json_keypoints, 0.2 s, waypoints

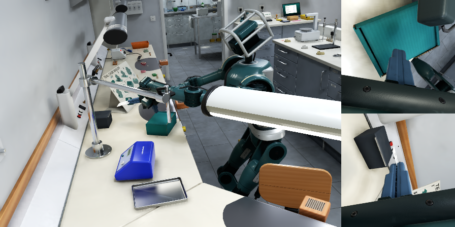R 713 -172 1030, 98 -14 -15, 15 -1 99, 0. L 555 -24 1016, -15 -39 -91, -73 -57 37, 0. Base. Camera 468 1697 1715, 0 -92 -39, -100 3 -8
{"right": {"points": [595.6, -155.2, 1048.1, 711.6, -171.5, 1020.0, 714.7, -171.8, 1040.1]}, "left": {"points": [572.9, 22.4, 1125.5, 547.3, -29.9, 1020.1, 562.0, -18.5, 1012.7]}, "base": [0.0, 0.0, 0.000]}

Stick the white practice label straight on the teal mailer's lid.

{"right": {"points": [549.6, -130.2, 1048.1, 664.8, -151.5, 1020.1, 667.8, -151.9, 1039.9]}, "left": {"points": [571.2, 23.0, 1126.0, 547.4, -29.2, 1020.1, 562.2, -17.4, 1012.9]}}
